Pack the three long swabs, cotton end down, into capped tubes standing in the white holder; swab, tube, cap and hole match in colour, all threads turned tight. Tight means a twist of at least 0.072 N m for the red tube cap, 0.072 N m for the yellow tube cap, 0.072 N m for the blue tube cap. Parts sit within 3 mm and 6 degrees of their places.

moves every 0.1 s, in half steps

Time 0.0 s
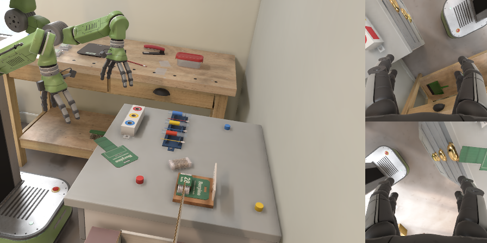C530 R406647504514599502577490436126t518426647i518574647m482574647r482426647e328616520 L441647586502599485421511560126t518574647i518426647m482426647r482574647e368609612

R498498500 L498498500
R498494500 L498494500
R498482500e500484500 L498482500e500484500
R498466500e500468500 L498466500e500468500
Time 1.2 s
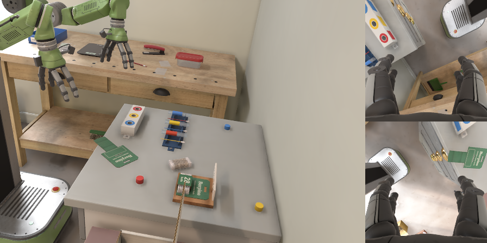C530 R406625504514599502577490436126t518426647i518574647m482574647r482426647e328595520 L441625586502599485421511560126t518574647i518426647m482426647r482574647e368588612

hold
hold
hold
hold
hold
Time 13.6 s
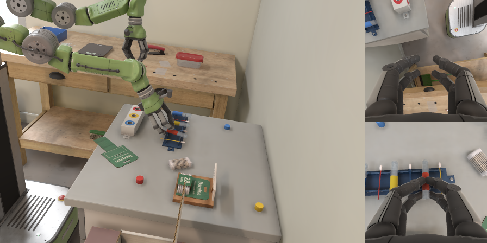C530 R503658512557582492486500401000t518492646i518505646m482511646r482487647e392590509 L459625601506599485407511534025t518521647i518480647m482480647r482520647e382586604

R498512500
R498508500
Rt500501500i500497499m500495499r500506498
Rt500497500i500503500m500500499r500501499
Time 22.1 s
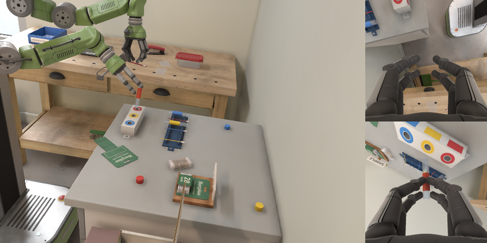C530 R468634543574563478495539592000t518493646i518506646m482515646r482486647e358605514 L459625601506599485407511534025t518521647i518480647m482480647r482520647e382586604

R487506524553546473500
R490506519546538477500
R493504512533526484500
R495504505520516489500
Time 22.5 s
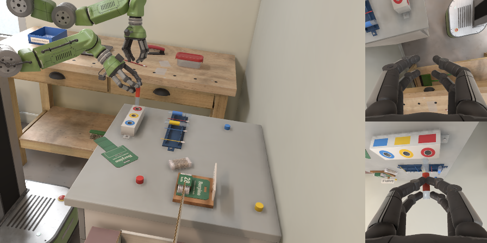C530 R466635547578558476526505596000t518493646i518506646m482515646r482486647e357608515 L459625601506599485407511534025t518521647i518480647m482480647r482520647e382586604

R499500502509508494500
hold
R498500499502500500500
R498500499
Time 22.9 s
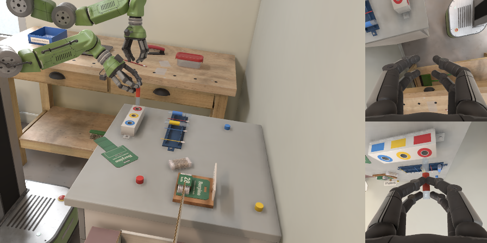C530 R466635548578557476530500596000t518493646i518506646m482515646r482486647e357608515 L459625601506599485407511534025t518521647i518480647m482480647r482520647e382586604

hold
hold
hold
R498500499
R498504499
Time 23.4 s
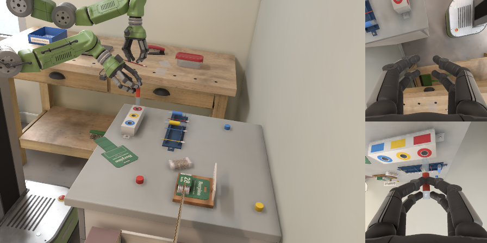C530 R466635548578557476529500596000t518493646i518506646m482515646r482486647e357608515 L459625601506599485407511534025t518521647i518480647m482480647r482520647e382586604

R499508496
R499512496
R499520496
R500526498
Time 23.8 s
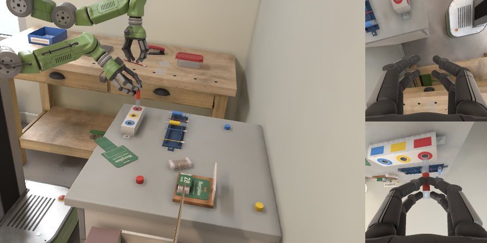C530 R466638547578557476530500596000t518493646i518506646m482515646r482486647e356609515 L459625601506599485407511534025t518521647i518480647m482480647r482520647e382586604

R498528499
R498528499
R498528499
R498526499
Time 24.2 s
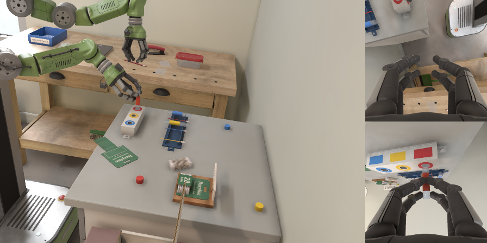C530 R467645547578557476530500596000t518493646i518506646m482515646r482486647e356610515 L459625601506599485407511534025t518521647i518480647m482480647r482520647e382586604

R498518499500500500500
R497510497
R498504499
hold
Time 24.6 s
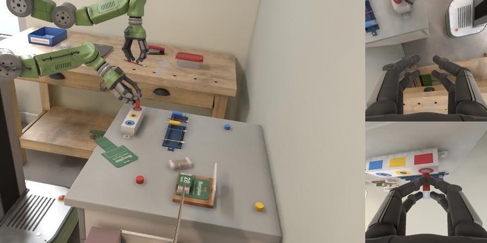C530 R467648547578557476530500596000t518493646i518506646m482515646r482486647e356611515 L459625601506599485407511534025t518521647i518480647m482480647r482520647e382586604

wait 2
Rt500500499i500499499m500495498r500505498
Rt500495500i500504500m500499499r500501499
Rt500490501i500511501m500503500r500496500
Rt500489501i500512501m500504500r500495500
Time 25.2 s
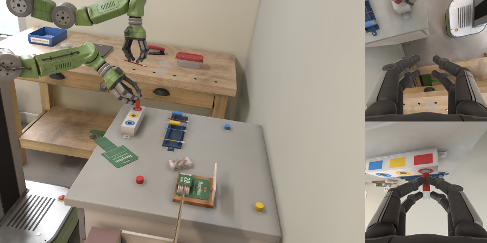C530 R467648547578557476530500596006t518488646i518510646m482516646r482485646e356611515 L459625601506599485407511534025t518521647i518480647m482480647r482520647e382586604

Rm500504500r500495500
Ri500505500r500497500
Rr500499500
hold
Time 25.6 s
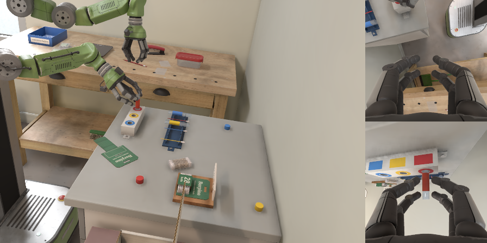C530 R467648547578557476530500596022t518481646i518519646m482519646r482480647e356611515 L459625601506599485407511534025t518521647i518480647m482480647r482520647e382586604

hold
hold
hold
hold
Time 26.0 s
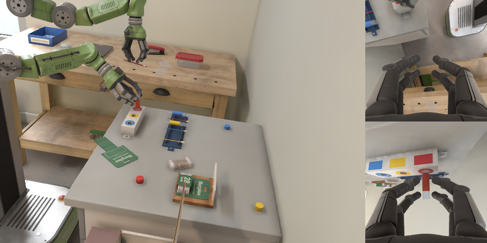C530 R467648547578557476530500596023t518481646i518519646m482520646r482480647e356611515 L459625601506599485407511534025t518521647i518480647m482480647r482520647e382586604

R498486499t500497500i500503500m500502500r500498500
R501472496498500500500
R506450492493496504500r500498500
R514434489485488508500
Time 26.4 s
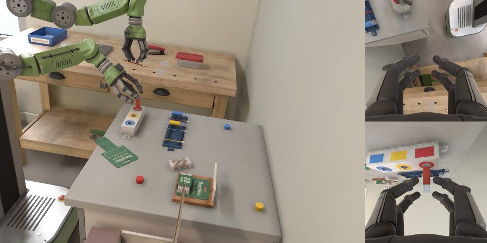C530 R467642546578558475528503596028t518478646i518522646m482521646r482479647e357610515 L459625601506599485407511534025t518521647i518480647m482480647r482520647e382586604

R523428482473476515500
R529436475458464520500
R530450472443452528500
R532468470434442532500
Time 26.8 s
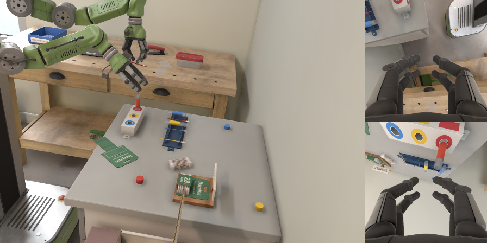C530 R473629542575562477501533594029t518478646i518522646m482522646r482478647e362605516 L459625601506599485407511534025t518521647i518480647m482480647r482520647e382586604

R536480471432436532500
R540488470432434532500
R543496472434432532500
R545502473436430532500
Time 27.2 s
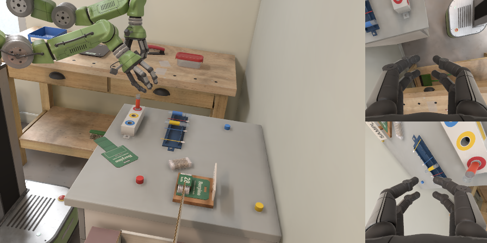C530 R481627537570568479456564563029t518478646i518522646m482522646r482478647e370598517 L459625601506599485407511534025t518521647i518480647m482480647r482520647e382586604

R546510477437426529500
R546516479437424527500
R547522481438424527500
R545528483442422524500
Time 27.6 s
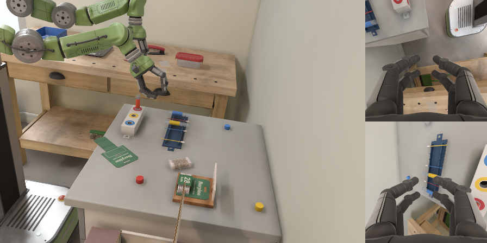C530 R493631531564575483423563488029t518478646i518522646m482522646r482478647e380592517 L459625601506599485407511534025t518521647i518480647m482480647r482520647e382586604

R540536488444420523500
R537542493443418522500e545466500 Le502502500
R533548499445418519500e543468500 Le502504500
R527550502448418516500
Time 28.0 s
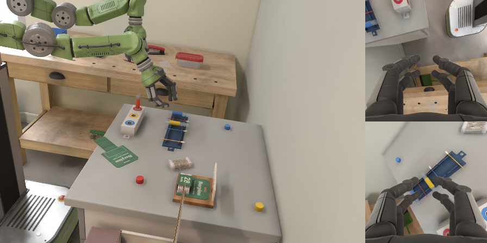C530 R501640530560579488442532426029t518478646i518522646m482522646r482478647e389586517 L459624601506599485407511534025t518521647i518480647m482480647r482520647e382586604

R517550504454424515500
R511542504462436511500
R503532503473454506500
R501518504484472504500
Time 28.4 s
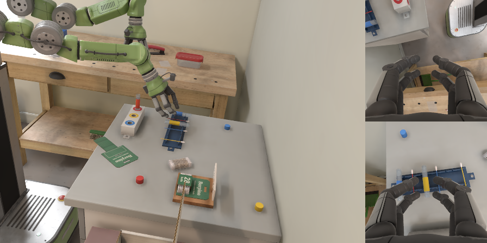C530 R505649531557582492481504402029t518478646i518522646m482522646r482478647e395584517 L459625601506599485407511534025t518521647i518480647m482480647r482520647e382586604

R498508500492486502500
hold
hold
R498498500
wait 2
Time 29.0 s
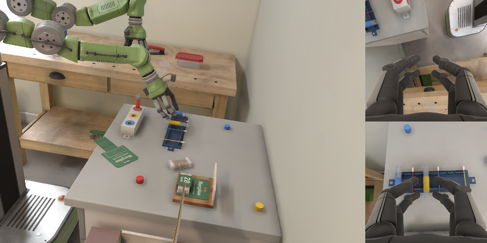C530 R505651531557582493487500401029t518478646i518522646m482522646r482478647e395584517 L459625601506599485407511534025t518521647i518480647m482480647r482520647e382586604

R498500499
R498504499
R498512499
R496518499
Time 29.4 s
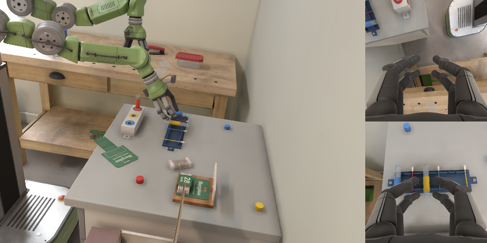C530 R505653531557582493487500401029t518478646i518522646m482522646r482478647e396585517 L459625601506599485407511534025t518521647i518480647m482480647r482520647e382586604

R496522499
R498524500
R498524500
R498516499
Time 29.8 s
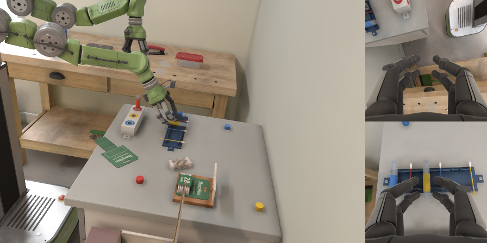C530 R505658532557582493487500401029t518478646i518522646m482522646r482478647e397586518 L459625601506599485407511534025t518521647i518480647m482480647r482520647e382586604

R498510499e500512500
R498506499e500514498
Le504496499
R498498499
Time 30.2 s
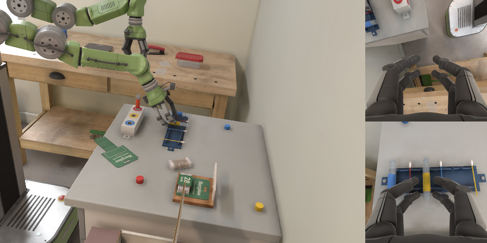C530 R505659532557582493487500401029t518478646i518522646m482522646r482478647e397588518 L459625601506599485407511534025t518521647i518480647m482480647r482520647e382587604

hold
Rt500502500i500498500m500498500r500503500
Rt500505500i500495500m500496500r500505500
Rm500496500
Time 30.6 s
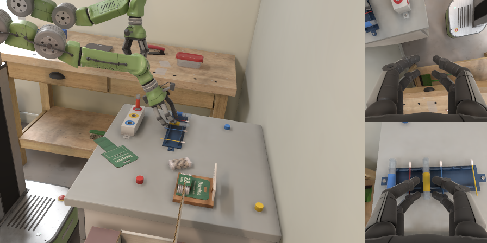C530 R505659532557582493487500401023t518481646i518520646m482519646r482481647e397588518 L459625601506599485407511534025t518521647i518480647m482480647r482520647e382586604

Rt500505500i500495500m500496500r500505500
Rt500504500i500495500m500496500r500505500
Rt500504500i500495500m500496500r500505500
Rt500504500i500495500m500496500r500505500
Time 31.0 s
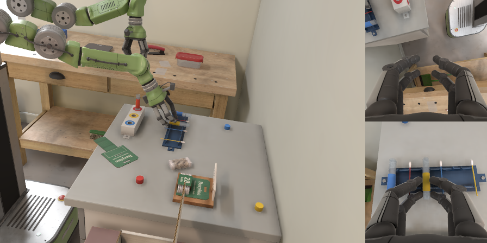C530 R505659532557582493487500401013t518486646i518515647m482516647r482485647e397588518 L459625601506599485407511534025t518521647i518480647m482480647r482520647e382586604

Rt500504500i500495500m500501500r500500499
Rt500504500i500495500m500501500r500500499
Rt500504500i500495500
Rt500504500i500495500
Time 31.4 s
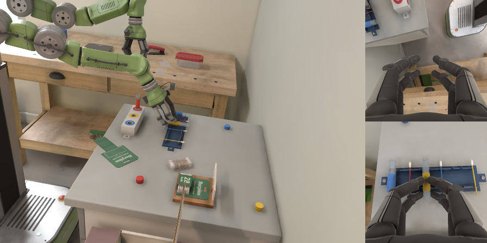C530 R505659532557582493487500401001t518491646i518508647m482517647r482485646e397588518 L459625601506599485407511534025t518521647i518480647m482480647r482520647e382586604

Rt500504500i500495500
Rt500501500i500499499m500498499
Rt500503498i500495497m500493497r500506498
Rt500504497i500492496m500490497r500508497
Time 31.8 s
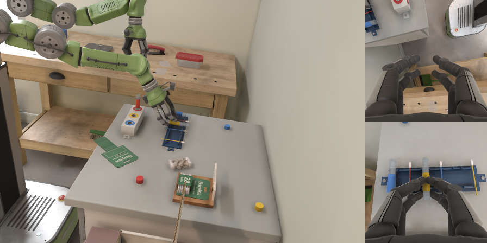C530 R505659532557582493487500401000t518493646i518506646m482515646r482486646e397588518 L459625601506599485407511534025t518521647i518480647m482480647r482520647e382586604

Rt500505497r500509497
Rt500502500i500496499m500495499r500505499
Rt500502500
hold
